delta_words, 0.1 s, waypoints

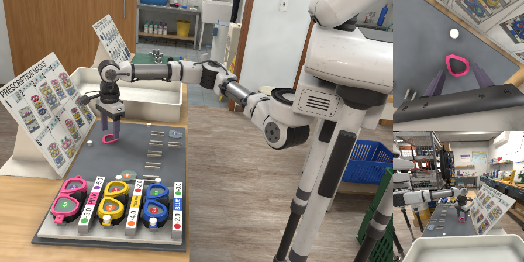R -250 573 1034, 0 100 0, -72 1 70, 65. Base. Camera 619, 5 46 89, 99 -11 0

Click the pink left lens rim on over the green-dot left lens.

R down 2 tipaway 0 B500500500
